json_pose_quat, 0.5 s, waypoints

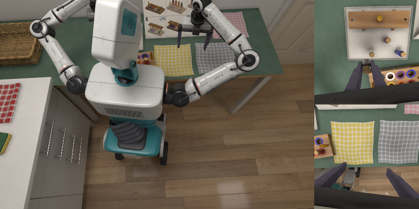R 356 -285 216, 0 0 -100, 0 -100 0, 128. L 462 225 149, 1 1 -100, 30 -96 -1, 25. Base. Camera -346 -195 1002, 40 6 -92, 12 -99 -2
{"right": {"position": [0.356, -0.285, 0.216], "rotation": [0.001, -1.000, 0.000, 0.000], "gripper": 0.128}, "left": {"position": [0.462, 0.225, 0.149], "rotation": [0.004, -0.989, -0.150, -0.004], "gripper": 0.025}, "base": [0.000, 0.000, 0.000]}

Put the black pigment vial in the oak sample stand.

{"right": {"position": [0.356, -0.285, 0.217]}, "left": {"position": [0.371, 0.148, 0.140], "rotation": [0.002, -0.989, -0.150, 0.001], "gripper": 0.018}}
